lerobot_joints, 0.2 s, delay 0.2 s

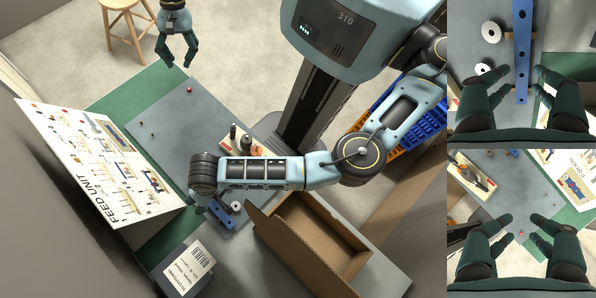R joints 109 85 -93 133 -79 78 -88, 398 -239 245, 26 28 -93, 74 -68 0, 26, tips 19 -21 131, 19 21 131, -19 21 131, -19 -21 131. L joints 81 9 -96 56 -93 79 47, 566 52 53, 0 0 -100, 100 0 0, 35, tips 19 26 131, 19 -25 131, -19 -25 131, -19 26 131. Torso joints 741. Base. Camera 673 217 847, -28 -28 -92, -73 69 1
{"right_j1.pos": 108.7, "right_j2.pos": 84.7, "right_j3.pos": -93.5, "right_j4.pos": 132.8, "right_j5.pos": -79.2, "right_j6.pos": 77.5, "right_j7.pos": -88.4, "right_grip.pos": 23, "right_thumb_x.pos": 18.6, "right_thumb_y.pos": -20.8, "right_thumb_z.pos": 130.9, "right_index_x.pos": 18.6, "right_index_y.pos": 21.0, "right_index_z.pos": 130.7, "right_middle_x.pos": -18.6, "right_middle_y.pos": 21.5, "right_middle_z.pos": 131.4, "right_ring_x.pos": -18.6, "right_ring_y.pos": -21.0, "right_ring_z.pos": 131.1, "left_j1.pos": 81.2, "left_j2.pos": 9.5, "left_j3.pos": -95.6, "left_j4.pos": 56.0, "left_j5.pos": -93.4, "left_j6.pos": 79.4, "left_j7.pos": 47.3, "left_grip.pos": 32, "left_thumb_x.pos": 18.6, "left_thumb_y.pos": 26.1, "left_thumb_z.pos": 131.1, "left_index_x.pos": 18.6, "left_index_y.pos": -25.4, "left_index_z.pos": 130.8, "left_middle_x.pos": -18.6, "left_middle_y.pos": -25.5, "left_middle_z.pos": 131.0, "left_ring_x.pos": -18.6, "left_ring_y.pos": 26.0, "left_ring_z.pos": 131.2, "t1.pos": 740.7, "forward.pos": 0.0, "left.pos": 0.0, "turn_left.pos": 0.0}

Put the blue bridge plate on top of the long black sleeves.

{"right_j1.pos": 108.7, "right_j2.pos": 84.7, "right_j3.pos": -93.5, "right_j4.pos": 132.8, "right_j5.pos": -79.2, "right_j6.pos": 77.5, "right_j7.pos": -88.4, "right_grip.pos": 23, "right_thumb_x.pos": 18.6, "right_thumb_y.pos": -20.9, "right_thumb_z.pos": 131.0, "right_index_x.pos": 18.6, "right_index_y.pos": 21.1, "right_index_z.pos": 130.6, "right_middle_x.pos": -18.6, "right_middle_y.pos": 21.2, "right_middle_z.pos": 131.3, "right_ring_x.pos": -18.6, "right_ring_y.pos": -21.5, "right_ring_z.pos": 131.7, "left_j1.pos": 79.2, "left_j2.pos": 8.4, "left_j3.pos": -96.3, "left_j4.pos": 53.7, "left_j5.pos": -94.1, "left_j6.pos": 77.3, "left_j7.pos": 46.2, "left_grip.pos": 32, "left_thumb_x.pos": 18.6, "left_thumb_y.pos": 25.6, "left_thumb_z.pos": 131.1, "left_index_x.pos": 18.6, "left_index_y.pos": -25.7, "left_index_z.pos": 130.9, "left_middle_x.pos": -18.6, "left_middle_y.pos": -25.8, "left_middle_z.pos": 131.0, "left_ring_x.pos": -18.6, "left_ring_y.pos": 26.3, "left_ring_z.pos": 131.3, "t1.pos": 740.7, "forward.pos": 0.0, "left.pos": 0.0, "turn_left.pos": 0.0}
